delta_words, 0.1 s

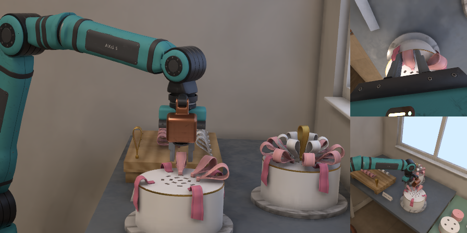R 26 376 1366, 0 100 0, 100 0 -3, 33. Base. Camera 521, 1 20 98, 100 -3 0

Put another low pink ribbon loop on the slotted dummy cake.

R up 11 tipaway 0 open 5 B500500500
